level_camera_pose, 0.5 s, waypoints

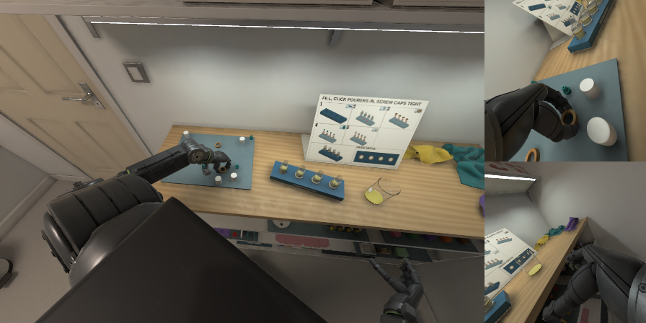R 432 555 57, 2 34 94, 100 1 -2, 81, tips 13 -10 103, 18 89 104, 4 90 105, -11 90 102, -24 88 86. L -87 596 418, 0 100 0, -81 0 -59, 26, tips 13 -19 104, 20 -57 105, 5 -59 105, -8 -34 52, -17 -33 47. Base. Head 36 52. Camera 1474, 0 79 61, 100 0 0
R608639264502534594600501498081t500500500i500500500m500500500r500500500l500500500 L478649355500600500419500441026t500500500i500500500m500500500r500500500l500500500 B500500500 E500500

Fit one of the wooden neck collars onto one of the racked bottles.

L494628351500600500409500459012t501490497i500505499m501505499r500499496l500500497
